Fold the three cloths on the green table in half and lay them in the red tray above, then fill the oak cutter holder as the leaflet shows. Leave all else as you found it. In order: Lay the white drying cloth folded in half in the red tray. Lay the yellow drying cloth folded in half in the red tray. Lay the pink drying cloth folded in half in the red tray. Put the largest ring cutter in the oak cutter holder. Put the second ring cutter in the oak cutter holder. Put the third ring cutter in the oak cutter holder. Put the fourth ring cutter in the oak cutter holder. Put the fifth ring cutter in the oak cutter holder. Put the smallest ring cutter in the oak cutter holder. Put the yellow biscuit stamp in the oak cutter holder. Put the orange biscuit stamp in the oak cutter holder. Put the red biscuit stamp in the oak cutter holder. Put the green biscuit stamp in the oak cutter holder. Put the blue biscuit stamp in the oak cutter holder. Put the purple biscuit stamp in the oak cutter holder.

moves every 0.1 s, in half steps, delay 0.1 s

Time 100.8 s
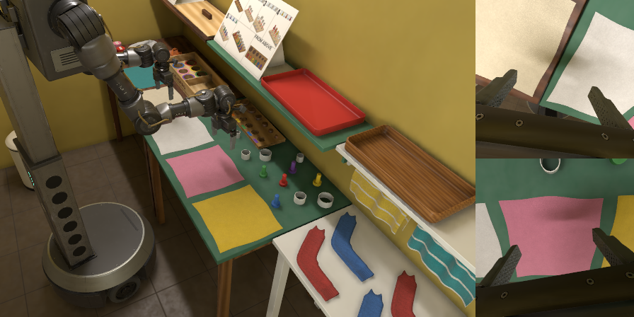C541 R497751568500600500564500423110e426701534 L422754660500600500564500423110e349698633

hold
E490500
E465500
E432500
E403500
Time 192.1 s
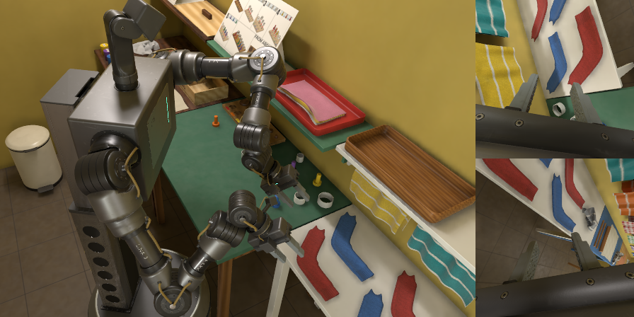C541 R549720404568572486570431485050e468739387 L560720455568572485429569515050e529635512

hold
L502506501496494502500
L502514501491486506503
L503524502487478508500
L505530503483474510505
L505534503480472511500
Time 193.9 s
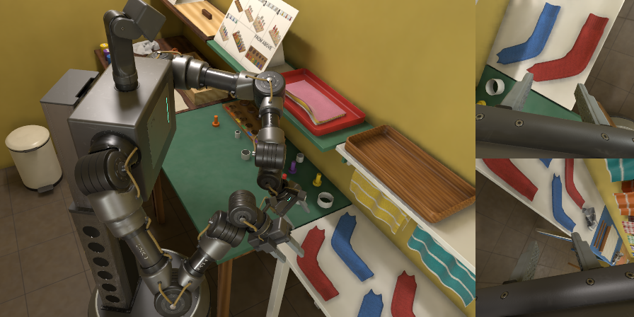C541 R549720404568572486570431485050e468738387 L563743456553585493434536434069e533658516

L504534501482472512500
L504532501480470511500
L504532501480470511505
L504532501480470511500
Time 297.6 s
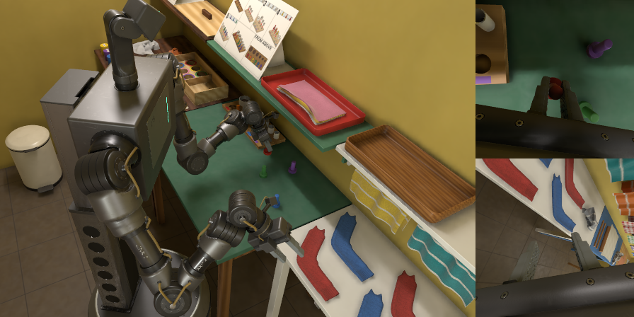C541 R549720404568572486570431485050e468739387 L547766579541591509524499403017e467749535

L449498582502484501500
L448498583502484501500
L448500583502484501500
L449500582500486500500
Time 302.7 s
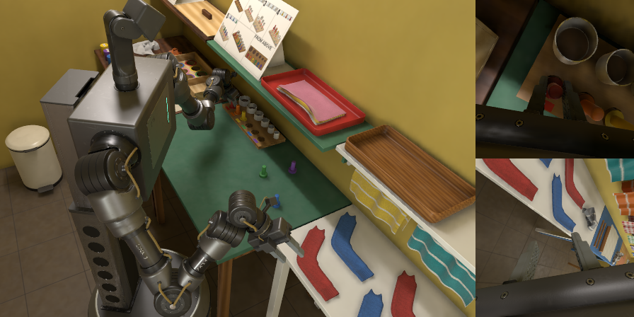C541 R549720404568572486570431485050e468739387 L508777679531591529569500428030e472737588

hold
hold
hold
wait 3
Le512496496
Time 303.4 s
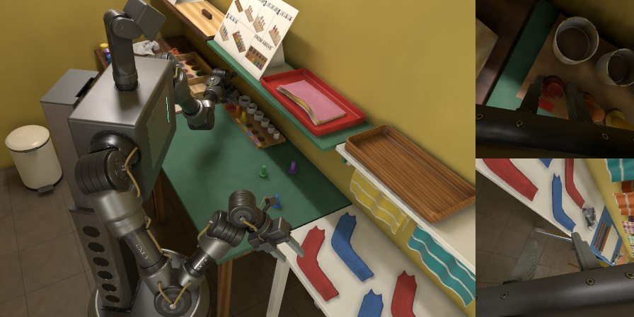C541 R549720404568572486570431485050e468739387 L508777679531591529569500428034e472737588

Le521494495
Le523494495
Le521494498
Le522492501
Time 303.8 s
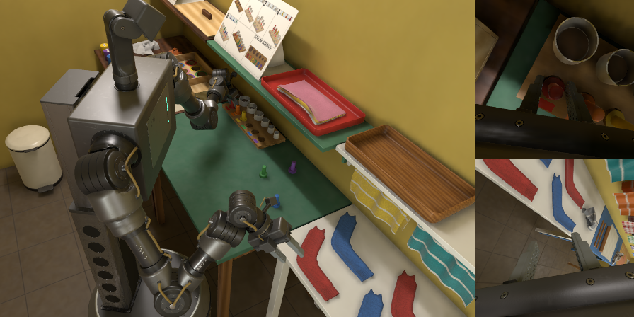C541 R549720404568572486571431485050e468739387 L508777679531591529569500428034e475736587

L498486499
L500468497
L489452485500502500500
L474446464500504500500
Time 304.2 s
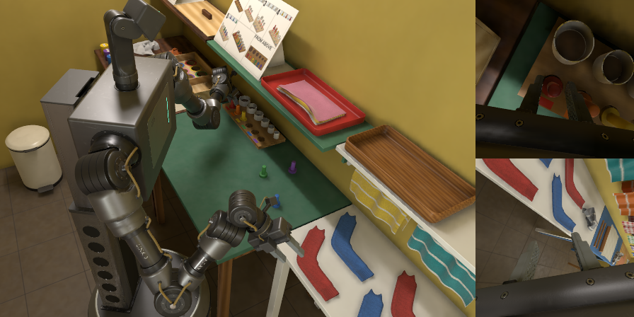C541 R549720404568572486571431485050e468739387 L508773678531591529569500428034e478736587

L466456441500506500500
L466474424499510502500
L478488413499512502500
L496498409500514500500
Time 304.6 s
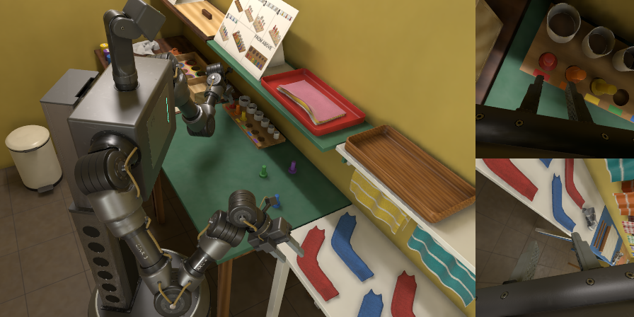C541 R549720404568572486570431485050e468739387 L501765666532591528565500424034e473741581

L514502407500514500500
L527502406500514500500e481524437
L534500411498514499500e479520443
L536502411498512499500e481516444
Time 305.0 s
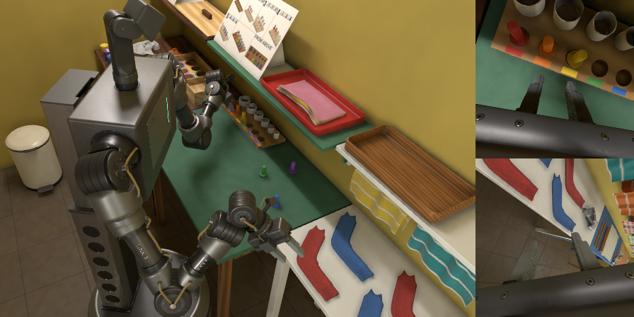C541 R549720404568572486571431485050e468739387 L505765648534590525558501418034e469746568

L540502413499512502500e483514444
L540502413499512502500e481512447
L540500413498514499500e480510452
L537500413498514499500e478510452
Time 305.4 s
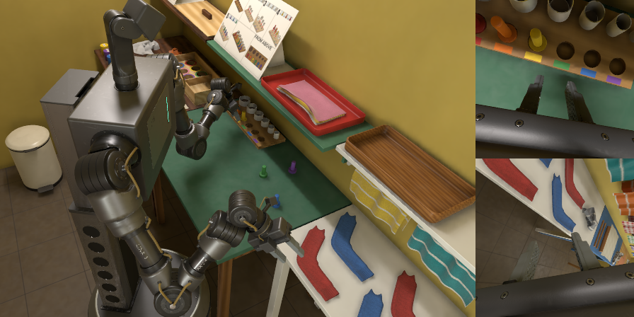C541 R549720404568572486570431485050e468739387 L512765630536591522550501414034e464750557

L534502411500514500500
L532502410500514500500
L530502409498514499500
L528500409498516499500
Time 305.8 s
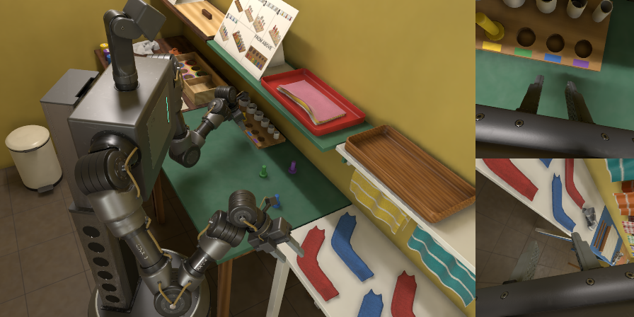C541 R549720404568572486570431485050e468739387 L519766609538591518541500409034e457752546

L526502411498516499500
L528502409500516500500
L528504409500516500500
L526504408498516499500e463502486
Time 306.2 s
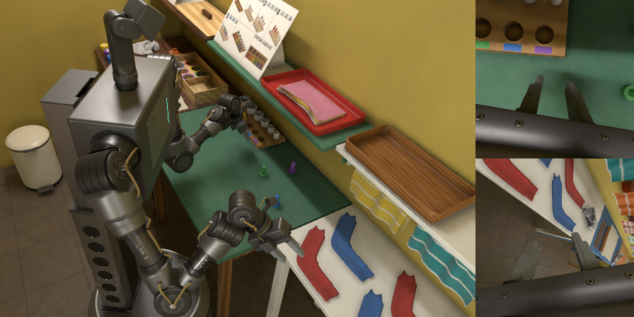C541 R549720404568572486570431485050e468739387 L525766591540591513531501405034e450752540

L528504409498514499500e467502494
L529504410500514500500e473502500
L532506410500514500500e482500504
L535506412498514499500e490500510
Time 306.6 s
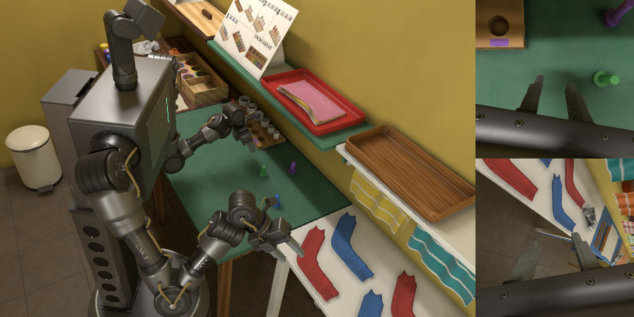C541 R549720404568572486571431485050e468739387 L529767575541591510522501403034e445753540

L535510417498514499500
L533510423498512499500
L529510435498510499500
L522506452
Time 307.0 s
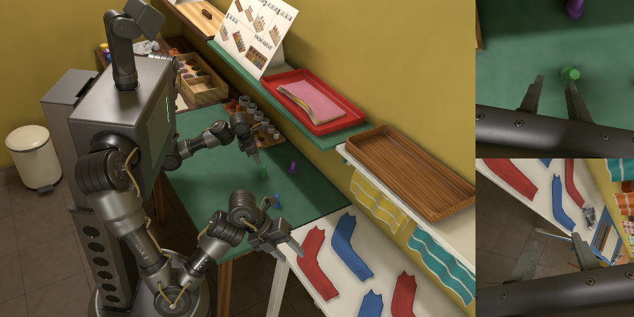C541 R549720404568572486570431485050e468739387 L536769557542591506513500401034e444753545

L514504470500504500500
L506502487
hold
hold
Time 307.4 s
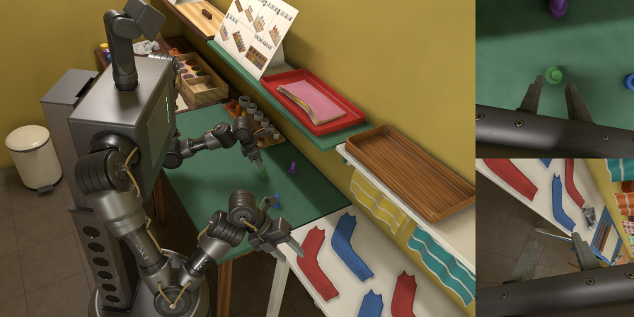C541 R549720404568572486570431485050e468739387 L538770553542591505512500401034e445753547

hold
L504506501
L509514501
L513522502
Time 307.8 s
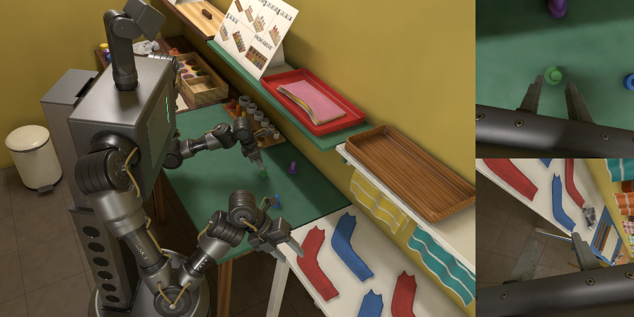C541 R549720404568572486570431485050e468739387 L539771553542591505512500401034e445753547

L515528503
L516530502
L516530502
L513522502
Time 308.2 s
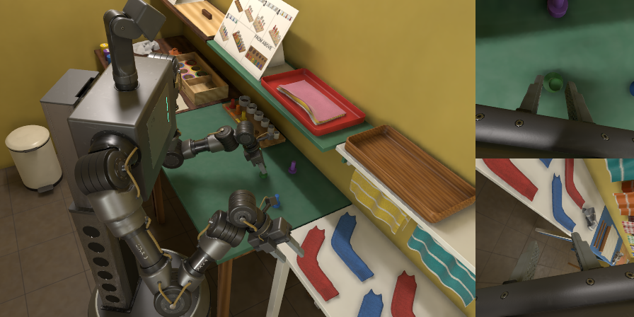C541 R549720404568572486570431485050e468739387 L542777553542591505512500401034e446753548

L508516503
hold
hold
L500500500
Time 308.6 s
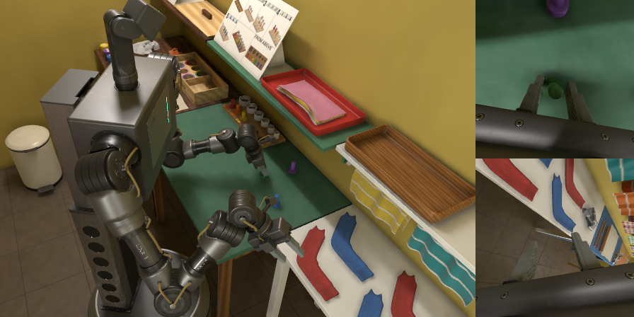C541 R549720404568572486570431485050e468739387 L543779553542591505512500401034e446753549

hold
hold
L500498500500500500497
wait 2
L500500500500500500497
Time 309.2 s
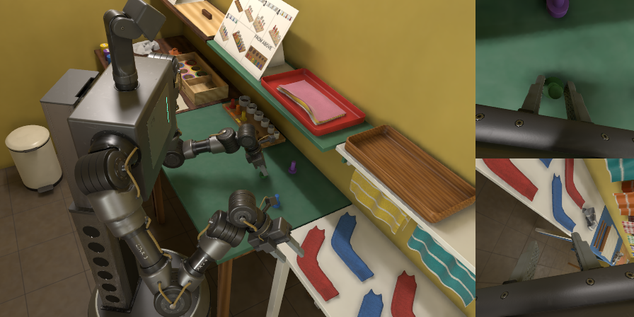C541 R549720404568572486570431485050e468739387 L543779553542591505512500401031e446753549

hold
L500500500500500500497
hold
L500500500500500500497
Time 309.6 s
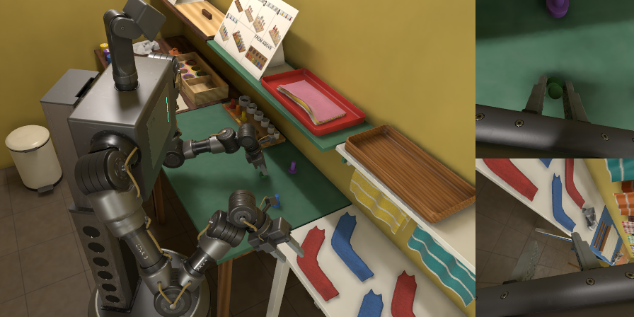C541 R549720404568572486570431485050e468739387 L543779553542591505512500401025e446753549

hold
L500500500500500500497
hold
L500500500500500500497
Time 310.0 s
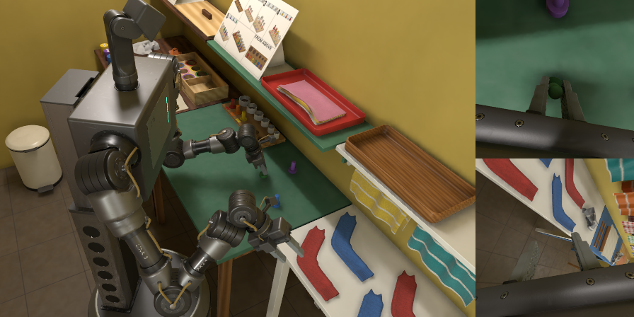C541 R549720404568572486570431485050e468739387 L543779553542591505512500401019e446753549

hold
L500500500500500500497
hold
L500500500500500500497
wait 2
L500482507500498500497
L501464520500494500500
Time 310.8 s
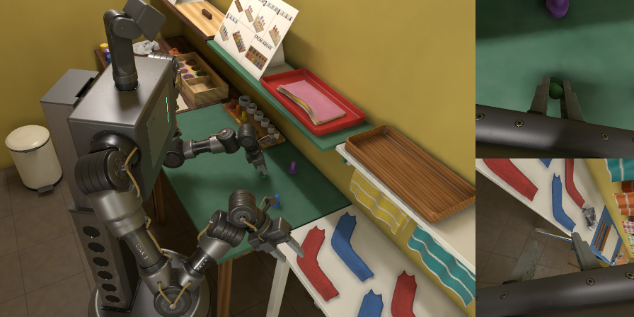C541 R549720404568572486570431485050e468739387 L543778554542591505512500401017e447753548

L498456545500490500500
L494460567500486500500
L491472582500484500500
L487480587500484500500
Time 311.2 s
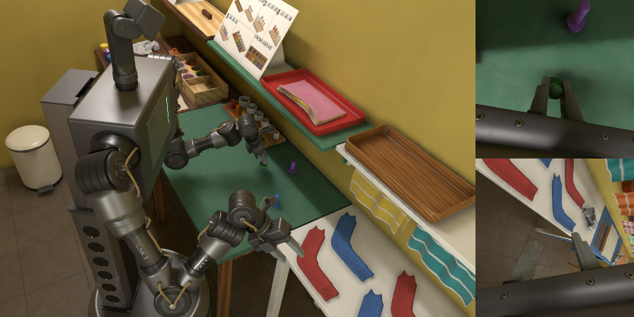C541 R549720404568572486570431485050e468739387 L543771564541591508519500402017e449752547

L487488591500484500500
L485492590500484500500
L485496590502484501500
L484498592502484501500
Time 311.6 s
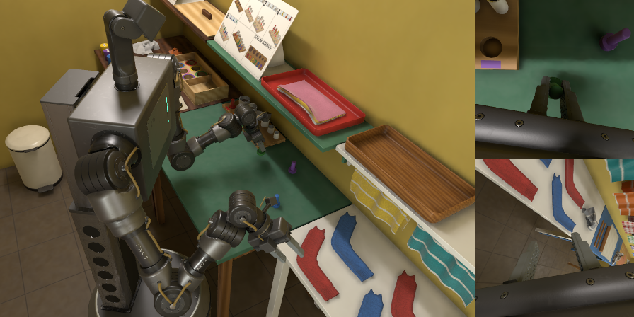C541 R549720404568572486570431485050e468739387 L540768584540591512531499405017e455752545

L486496593502484501500
L484498592500484500500
L484496592501482498500
L484498592501482498500
